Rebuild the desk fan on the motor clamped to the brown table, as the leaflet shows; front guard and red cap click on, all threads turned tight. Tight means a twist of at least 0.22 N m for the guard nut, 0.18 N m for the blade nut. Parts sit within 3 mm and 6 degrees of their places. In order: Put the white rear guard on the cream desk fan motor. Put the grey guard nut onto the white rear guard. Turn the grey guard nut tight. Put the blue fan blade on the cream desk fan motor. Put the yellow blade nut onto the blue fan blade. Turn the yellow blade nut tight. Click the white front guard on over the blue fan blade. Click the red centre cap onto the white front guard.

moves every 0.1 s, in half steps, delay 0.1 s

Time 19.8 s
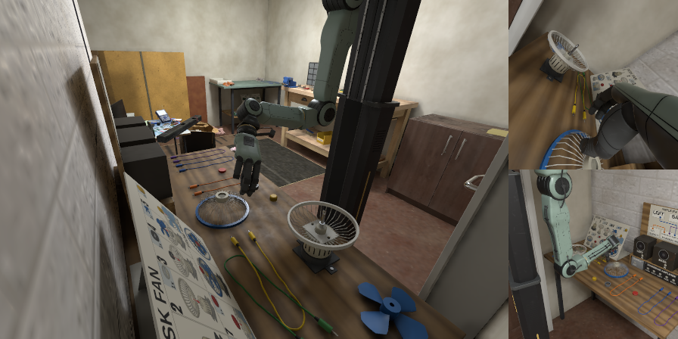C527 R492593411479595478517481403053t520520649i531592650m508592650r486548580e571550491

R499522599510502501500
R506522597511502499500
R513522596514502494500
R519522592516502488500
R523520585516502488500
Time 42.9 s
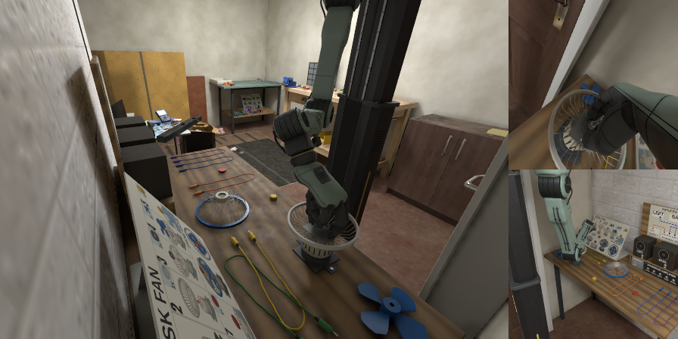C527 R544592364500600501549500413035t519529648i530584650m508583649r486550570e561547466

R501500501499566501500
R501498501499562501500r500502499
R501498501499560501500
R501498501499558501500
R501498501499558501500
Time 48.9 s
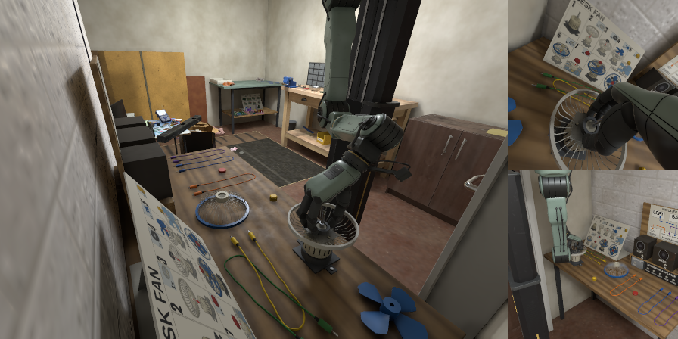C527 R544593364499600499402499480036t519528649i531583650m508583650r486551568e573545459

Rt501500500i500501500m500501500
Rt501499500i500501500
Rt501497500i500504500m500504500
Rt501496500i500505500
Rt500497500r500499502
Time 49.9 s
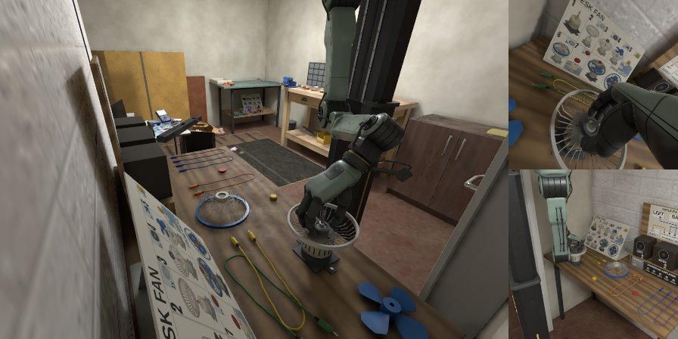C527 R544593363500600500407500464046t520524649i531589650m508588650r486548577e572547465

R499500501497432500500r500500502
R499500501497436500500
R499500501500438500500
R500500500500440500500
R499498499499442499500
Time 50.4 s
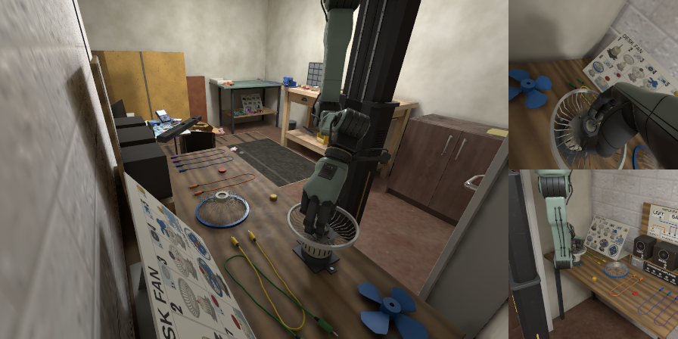C527 R544593364499600501450500413046t520524649i531589650m508588650r486548580e570549476

R499500501499442499500
R499500501499442499500
R499500501499442499500
R497500500499442499500
R500500500500442500500
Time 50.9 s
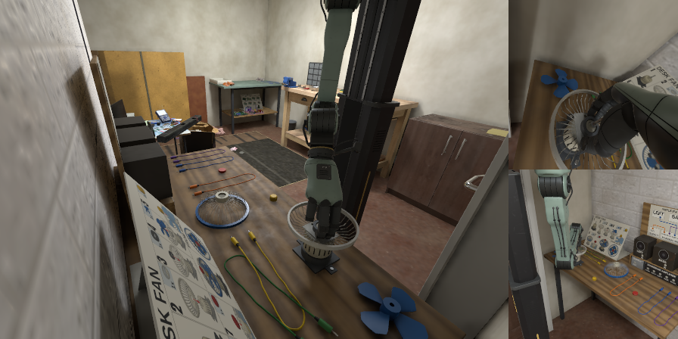C527 R544593364500600500499500400046t520524649i531589650m508588650r486548580e566549474

R499500499501438499500
R499500499501434499500
R499500499501432499500
R499500501501428499500
R499500501501422499500
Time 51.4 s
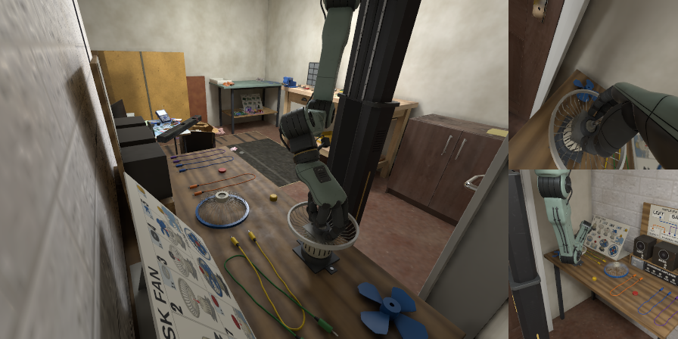C527 R543593364499600499563500423046t520524649i531589650m508588650r486548580e558545461

R500498500501432499500t500504500i500495500m500495500
R500500500501452499500t500505500i500494500m500495500
R500500500t500505500i500494500m500495500
R501500501503508500500t500504500i500499500m500499500
R500500503501538501500t500502499i500497499m500499499
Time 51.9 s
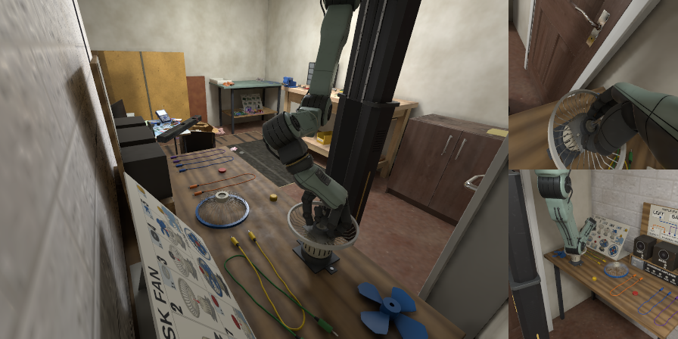C527 R544593364500600500586500450038t520527649i531584651m508583650r486548580e553540452

R500500503500564500500t501508498i500494498m500496498r500501498
R501500501500576500500t502513497i499492498m500492498r500500496
R501500501500576500500t502514497i499492498m500492498
R501500501499572501500r500500497
R500498503499568501500r500500497
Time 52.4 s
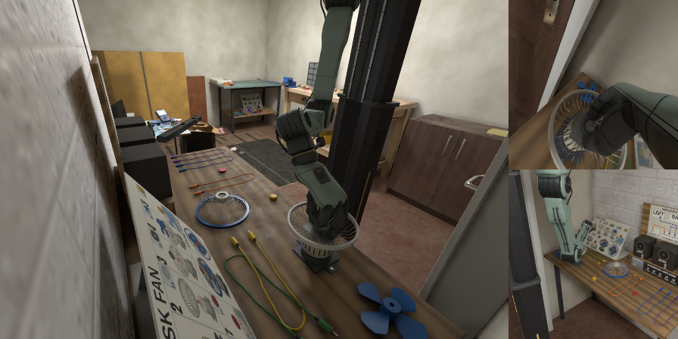C527 R544593364501600501542500409036t519529648i531583650m508583650r486548576e562547468

R500498503499564501500r500500497
R500500500499560501500t504513498r500501497
R500500500499560501500r500501497
R501500501500560500500
R501498501500558500500r500501497
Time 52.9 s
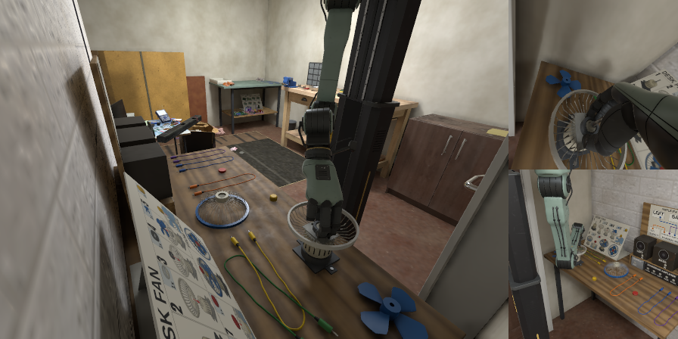C527 R544593364501600500483500401035t520529648i531583650m508583650r486549571e568549476

R501498501500558503500
R503498500500560503500
R501498499500560500500t502513497r500501498
R501498499500560500500
R501498499501562501500
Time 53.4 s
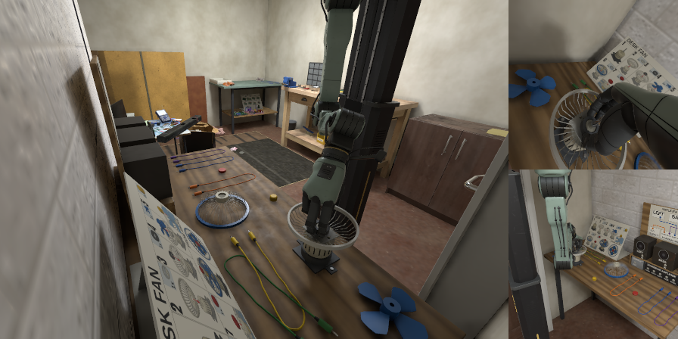C527 R544593364501600500433500426035t520529649i531583650m508583650r486551568e571549473

R501498499501568501500
R501498499500572500500
R501498499500562500500t501506499i499496500m500497499
R501498499501544501500t500499500i500501500m500500501
R501498499501518501500m500501500
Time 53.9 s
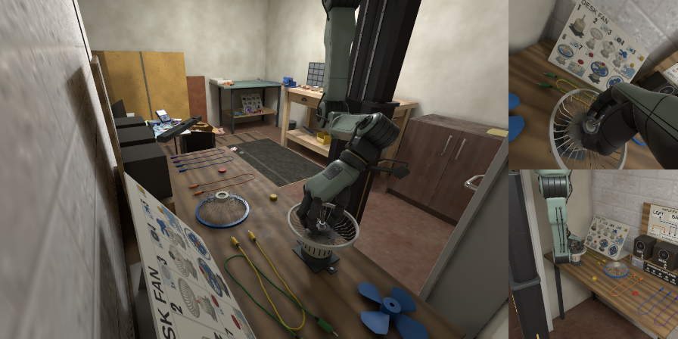C527 R544593364500600499403500476036t520528649i531584650m508583650r486551567e573546460

R501498499501490501500
R500498500500462500500t501500500i500501500m500501499
R499500501501440499500t500499500i500502500m500501500
R499500501500430500500t500497500i500504500m500503500
R499500501499432499500i500502500m500503500
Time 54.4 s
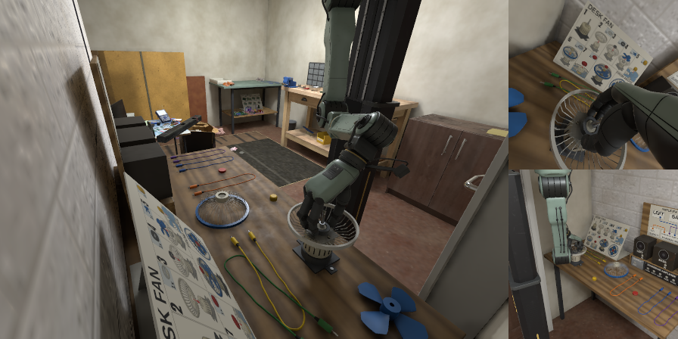C527 R544593364500600501414500450040t520527649i531586650m508585650r486551567e571548469

R499500501499436499500r500499501
R500498500497438500500r500498506
R500500500497440500500r500497508
R499500501499442499500t499500500r500498508
R499500501500444500500r500500506
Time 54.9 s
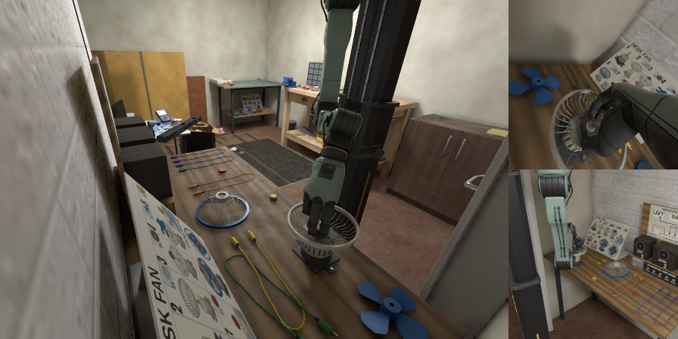C527 R544593364500600500463500407045t520524649i531588650m508588650r486548575e569549476

R499500501500444500500r500500504
R500500500499442499500r500500503
R500500500499440499500
R497500500501440499500
R497500500501438499500
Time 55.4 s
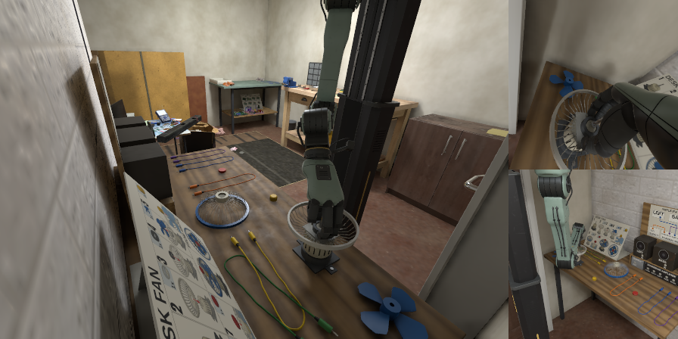C527 R544593364499600500518500402045t519524649i531588650m508588650r486548580e565548472

R499500499501434499500
R499500499501432499500
R499498499501428499500
R500500500501422499500t500501500i500499500m500499500
R500500500501434499500t500504500i500496500m500496500
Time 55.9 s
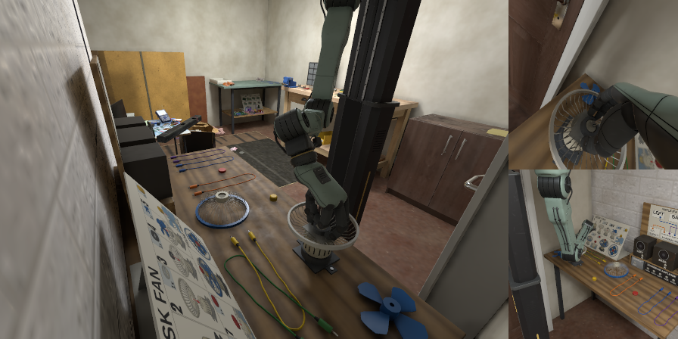C527 R543593364500600499571500430045t519524649i531588650m508588650r486548580e555543457

R500500500501456499500t500505500i500495500m500495500
R499500501503476500500i500495500m500495500
Rt500499500i499500500m500495500
R500500503t500503499i499498499m500499499
R500500503500500500500t501509498i499495499m500497499r500500497
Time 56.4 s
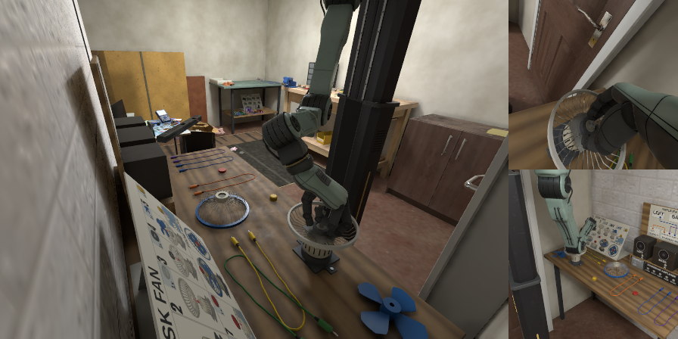C527 R544593363500600500589500453038t520527649i531584650m508583650r486548580e552539450

Rt501515497i499492499m500494498r500500496
hold
R501500501500510500500i499492498m500493498r500500496
R501500501500522500500
R499500501500544500500r500500497
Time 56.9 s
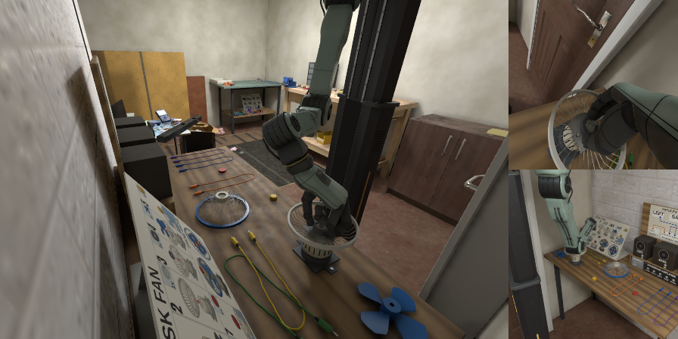C527 R544593364500600500584500447035t519529648i531583650m508583650r486548574e553541453

R499500501501568501500r500501497
R501500501500578500500r500501497
R501500501499574501500r500501497
R501500501499568501500r500501497
R501500501500566500500r500501498
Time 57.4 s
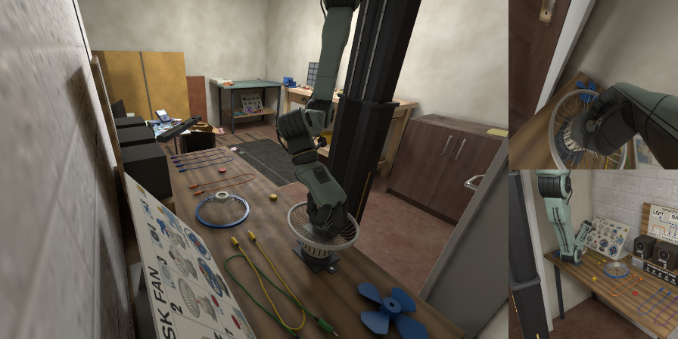C527 R544593364500600500539500408035t518529648i531583650m508583650r486549570e563547469

R500498500500564500500
R500500500499560501500i499494499r500502499
R500500500499560501500
R501500501499560501500t504511498i499495499m500494498
R500500500500558503500t504513498i499493499m500493498
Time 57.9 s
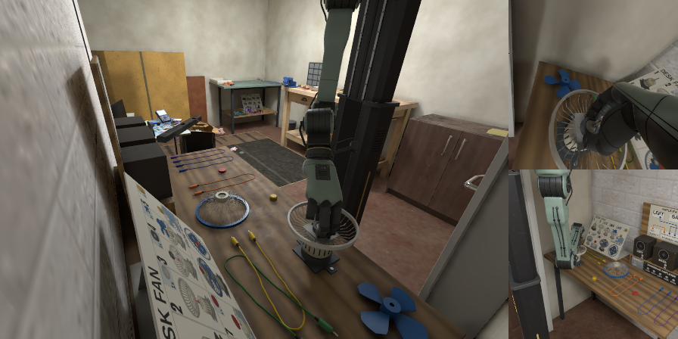C527 R544593364501600500481500402035t518529648i531583650m508583650r486552567e568549477

R500498500501556501500t503513497
R503498500500558500500
R503500500500560500500
R501500499501560501500
R501498499501564501500
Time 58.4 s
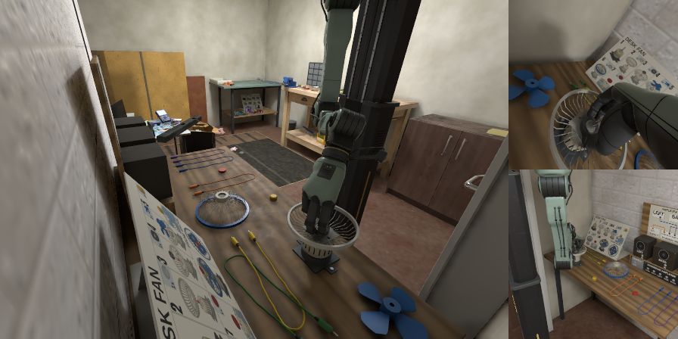C527 R544593364501600499431500427035t519529648i531583650m508583650r486552567e571549473

R501498499501568501500
R501498499501570501500t502511498i499494499m500494498
R501498499500558500500t501505499i500498499m500498499
R501498499501540499500t500499500i500501500m500501500
R500498500503510500500
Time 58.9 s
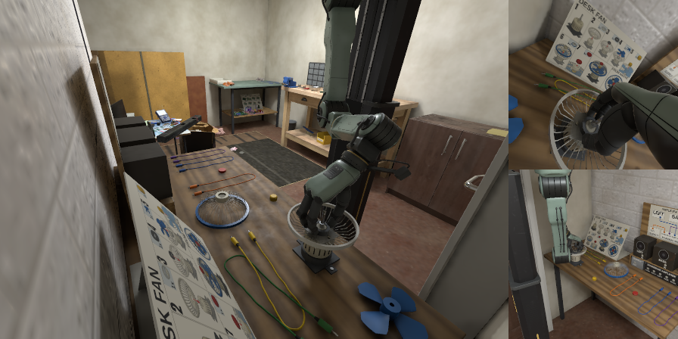C527 R544593364500600499402499478036t519529648i531583650m508583650r486552567e573545460

R500498500503482500500i500501500m500501500
R500500500501458499500t500499500i500501500
R500500500500438500500t500498500i500502500m500502500
R500500503500430500500t500496500i500503500m500503500
R500500503499432499500
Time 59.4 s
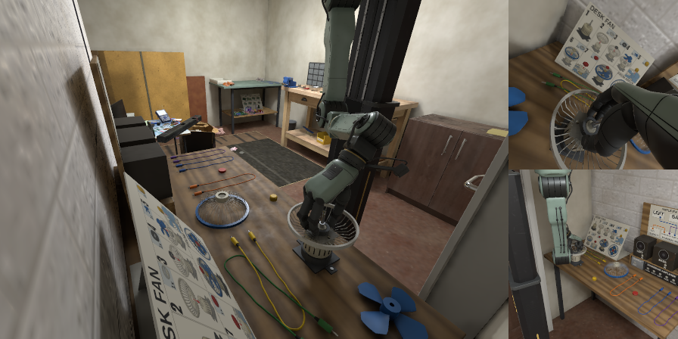C527 R544593364500600501418500442042t519525648i531586650m508587650r486552567e571548469

R499500501499436499500t500499500i500502500r500498505
R499500501497438500500r500499506
R500500500497440500500r500499506
R500500500499442499500r500499506
R499500501500442500500r500499505
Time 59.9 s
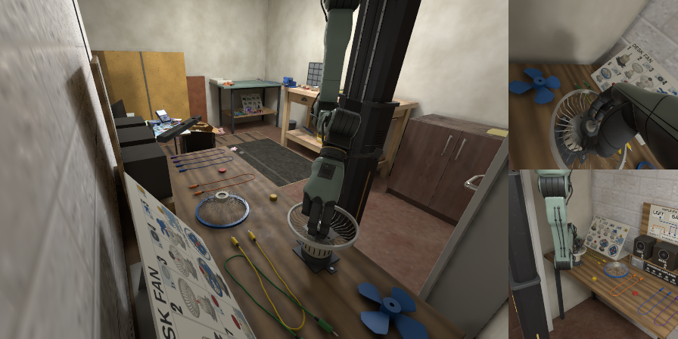C527 R544593364500600500465500406045t519524648i531588650m508588650r486550575e569549477

R497500500500442500500r500498505
R499500499499442499500
R500500500500442497500
R499500501501440499500
R497500500500438500500
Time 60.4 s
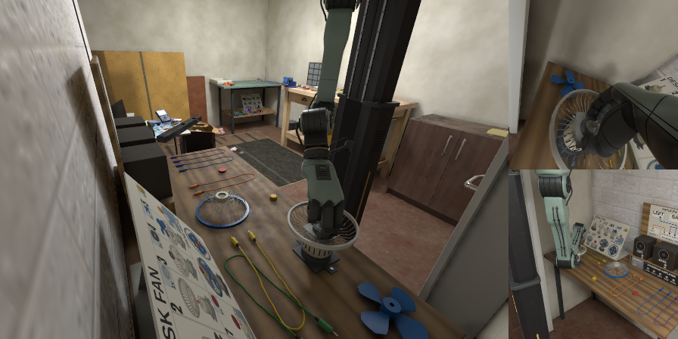C527 R544593364499600500521500402045t519524648i531588650m508588650r486548580e564548472

R499500499500434500500
R499500499501430499500
R499500499501426499500
R499500499501424499500t500501500i499498500m500498500
R500500500501438499500t500504500i499494500m500495500
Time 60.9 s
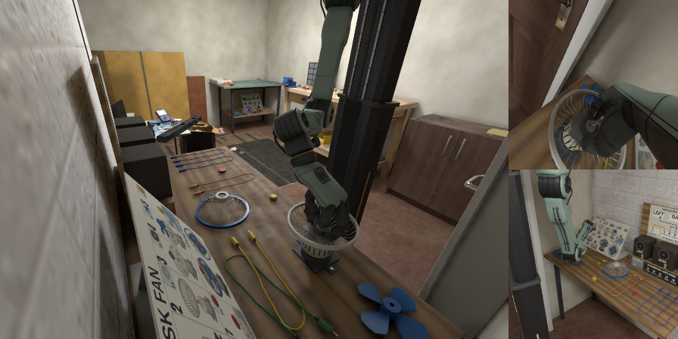C527 R543593364499600499573500432044t519524648i531588650m508587650r486548580e555542456

R501500501503460500500t500504500
R500500503503492500500t500504500i500494500m500495500
R500500503501520499500t500499500i500498499m501500500
R500500503501550499500t500504499i500496499m500498499r500500499
R500500503501572501500t502511498i499494498m500495498r500500497
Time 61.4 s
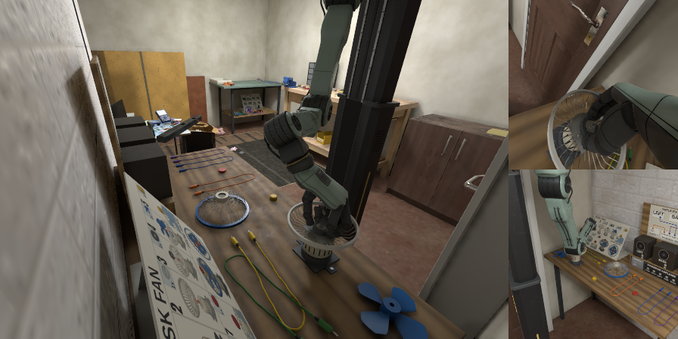C527 R544593364500600500577500436038t519527648i531583650m509584650r486548580e555542456

R499500501500578500500t502515497i499493498m499493497r500500496
R500500500500574500500r500500496
R500498500499570501500i499492499m500492498r500500496
R501498501499566501500r500500497
R499498501499562501500m500492498r500501497
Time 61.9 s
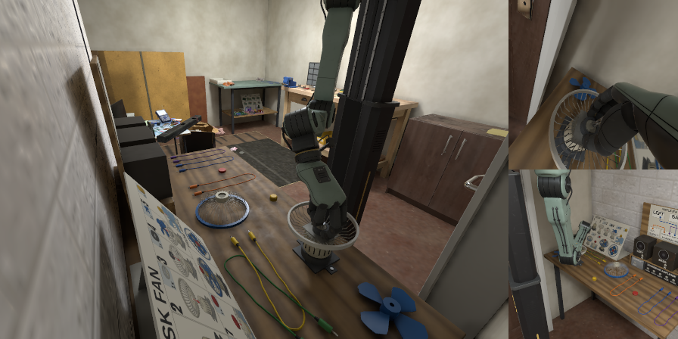C527 R544593364500600501525501403035t518529648i531582650m508584650r486548574e564548471

R499500501499560501500t504513498i499494499r500501497
R499500501499560501500
R499502501499560501500r500501497
R500500500499558501500
R500500500499558501500
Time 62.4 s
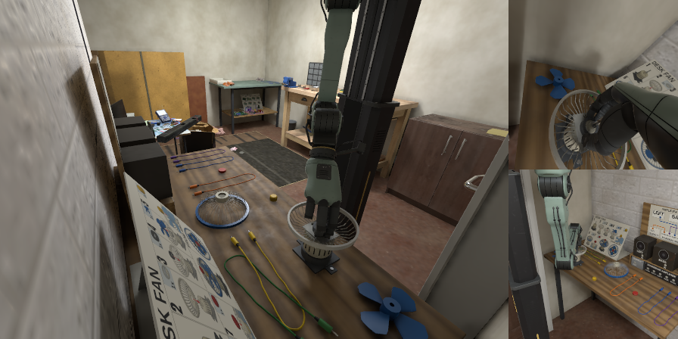C527 R544593364501600500468500405035t520529648i531583650m508583650r486550569e569549477

R500500500500558500500t501513497i499492498r500502498
R500500500501560501500
R500500500501562501500
R500500500500564500500
R500500500500568500500
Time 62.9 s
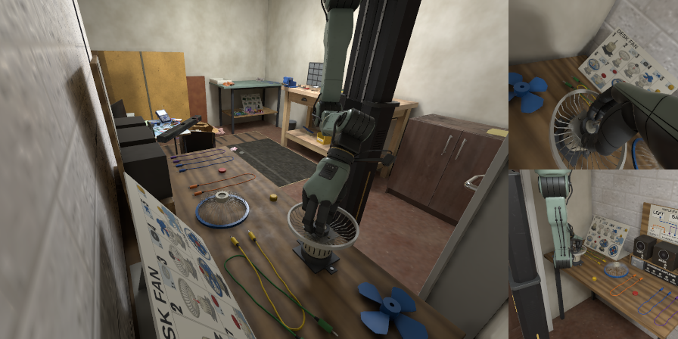C527 R544593364500600500421500438035t520529648i531582650m508583650r486552567e571548470

R500500500501568501500t501510498i499495499m499494498
R500500500501554501500t500503499i500498499m500498499
R500498500500536500500t500499500i500501500m500501500
R500498500500518500500
Ri500501500m500501500
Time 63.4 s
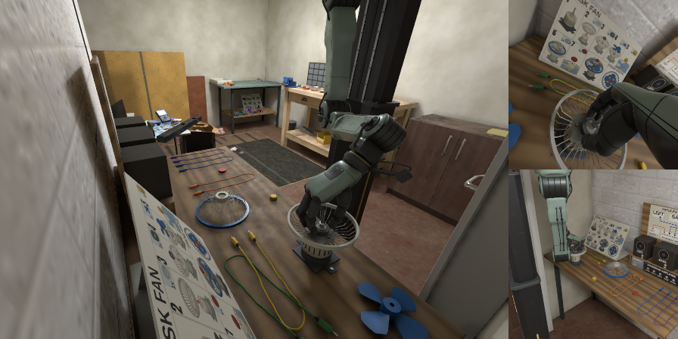C527 R544593364500600500401500483038t520527648i532583650m508585650r486552567e573545459

Rt501499500i500501500m500501500
Rt500497500i500503500m500503500
R500500500t500496500i500504500m500503500
Rt500498500i500504500r500499503
R500500500500498500500t500499500r500499506
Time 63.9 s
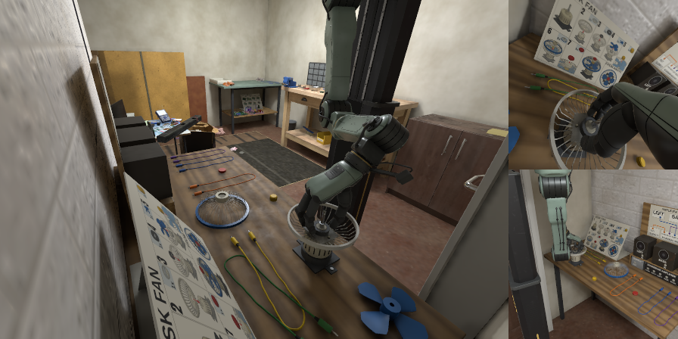C527 R544593364500600500401500483045t520524648i532588650m508588650r486551568e573545459

R500500500500486500500t500499500i499502500m500502500r500499506
R501500501500468500500t499499500r500499507
R500500503500446500500r500499506
R499500501500432500500r500498505
R499500501497430500500
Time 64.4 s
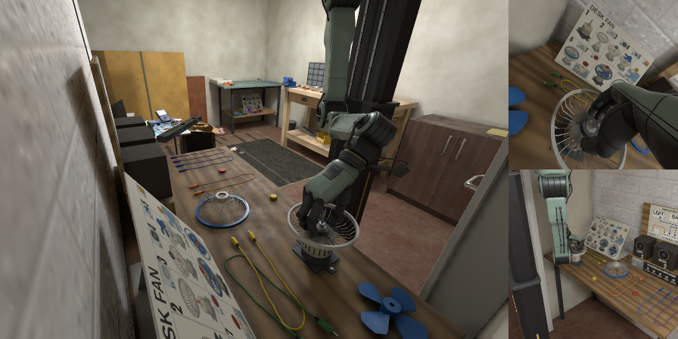C527 R544593364500600501415501448048t519523648i531590650m508590650r486549578e571548468

R499500501497432500500
R499500501499436499500r500500501
R499500501499440499500
R497498500497446500500
R499500501499458501500
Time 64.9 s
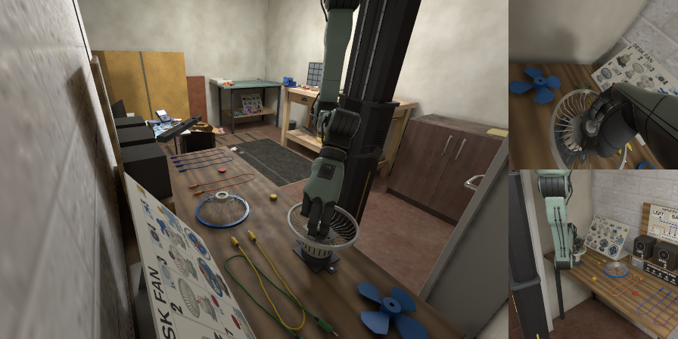C527 R544593364500600500459500409048t519523648i531590650m508590650r486548580e569549476

R500500500500470500500
R500504500499480499500
R500508500499484499500t500502501i500496500m500496500
R499506501501486499500t500504501i500494500m500494500
R500502500501492499500t500505500i500494500m500494500
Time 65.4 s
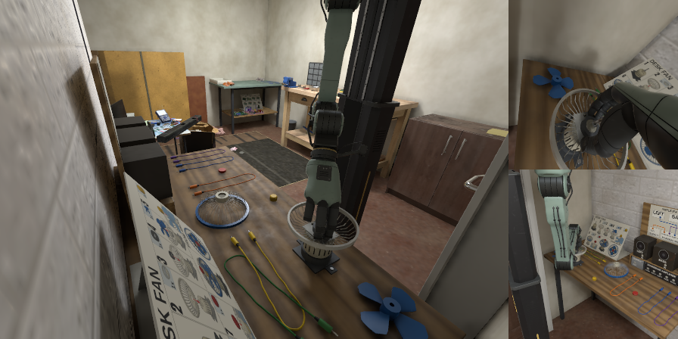C527 R544593364500600500480500402041t520525649i531586650m508585650r486548580e568549476

R500502500t500506500i500494500m500494500
R500502500500508500500t500506500i500499500m500498500
R501500501500520500500t500502499i500497499m500498499
R501502501500532500500t501509498i499495499m500496498r500500498
R500502500499546501500t502514496i499491498m499492497r500500496
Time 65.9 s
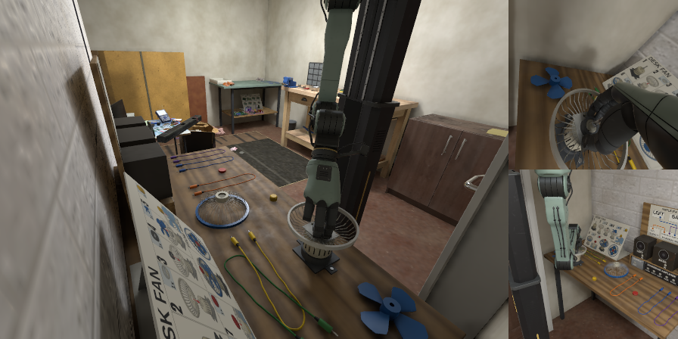C527 R544594364500600500466500406037t519528649i531584650m509584650r486548579e569549477

R501500501500556500500t503517496i499490498m499491497
R501500501500560500500m499491497r500500496
R501500499501560501500r500500497
R501500499501562501500r500500497
R501500499500566500500r500501497
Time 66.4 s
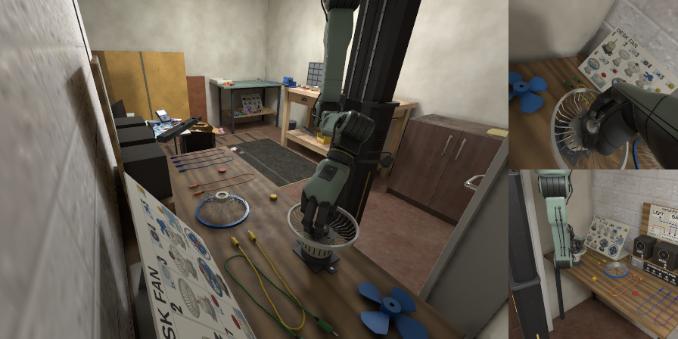C527 R544594364500600499417500444035t517529648i531583650m508583650r487549573e571548471

R500500500500570500500
R500500500503570500500t506517497r500501497
R501500499503560500500
R500500500503544500500t509516497r500501497
R500500503503526500500
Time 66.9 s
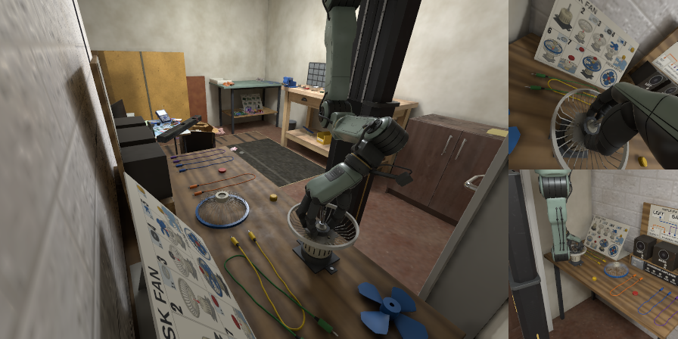C527 R544594363500600499400500491033t514530648i532581650m508583650r486550569e573544457

R500500503501512499500
Rt512516497i497492498m500490497r500501499
hold
R500500503501502501500
R500498503t505507499i499496499m500495499
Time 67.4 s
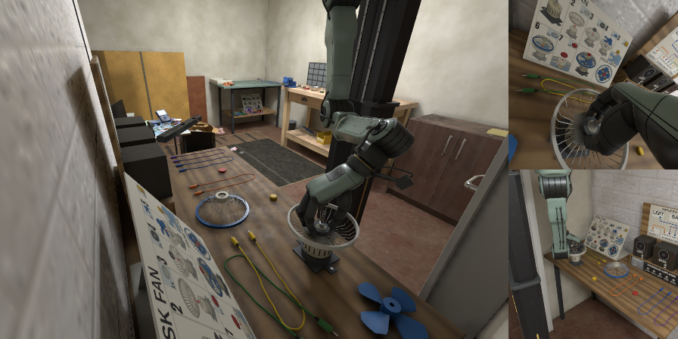C527 R544594363500600500400500495034t515530648i532582650m508583650r486551567e573544455

Rt499500500i501500500m499500500r500499500
Ri500501500m500501500
Rt499500500m500501500
Rt500499500m500501500
Ri500501500m500502500
Rt500500499i500499500m500500499
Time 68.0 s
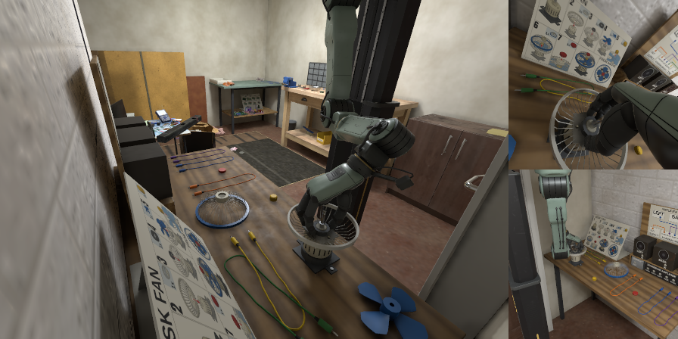C527 R544594364500600500400500496039t514527649i533584650m508586650r486551567e573544455

R500494500t500497500i500502500m500503500
R500486500t502495500i499507499m500505500r500499504
R500470500499494499500t504495500i498507499m500504500r500499506
R500452500500484500500t504497500i499504500r500498509
R500442500500474500500t503499500i499500500r500499507
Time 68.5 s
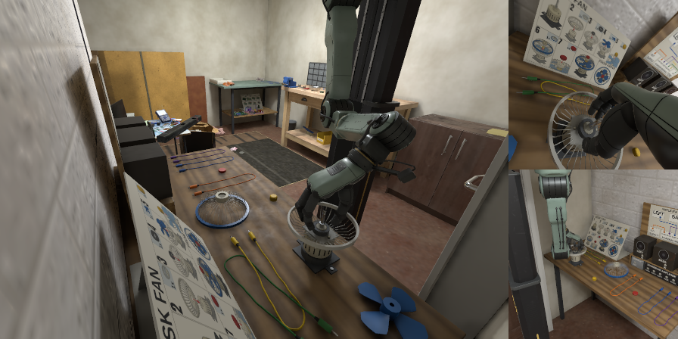C527 R544587364500600500400500490049t517522648i531591650m508590650r486549574e573544456

R500438500500468500500t502501500i499500500r500499506
R504444496500464500500t501503500i500497500m500497500r500500503
R511458488499464501500t501502500i500499500m500499500
R519476479493466502500t501507500i500497500m500497500r500501499
R527494473489466503500t500501500m500499500r500500501
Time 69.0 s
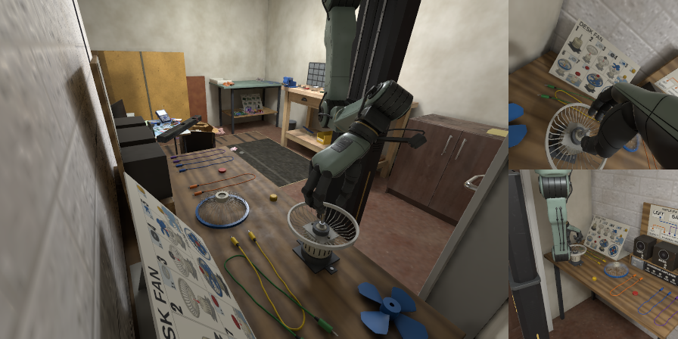C527 R547574360499600496411498455042t520527648i531588650m508587650r486549579e573546460

R528504472486468504500t500502500m500498500r500500501
R527508473483468504500t500507499i500495500m500495499r500500498
R526510475480468504500t500499500i500499500m500500501r500500499
R526512475479470505500m500501500r500500501
R526514477481470507500t500495501r500500502
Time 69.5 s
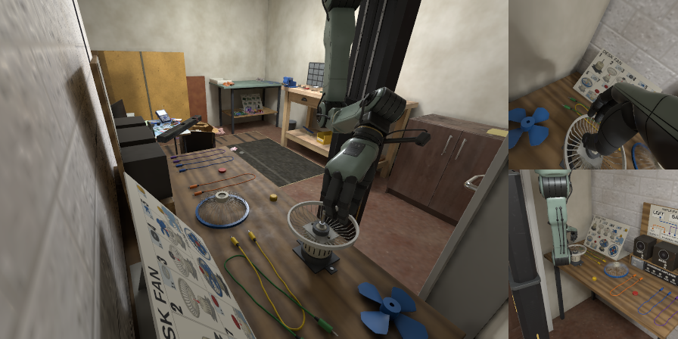C527 R554576353497598482426486434039t519528648i531586650m508586650r487548579e573548469

R527514476482470508500m500501500r500500501
R526516475485468508500
R525518472488466508500
R525522472490466508500
R527524470496466507500
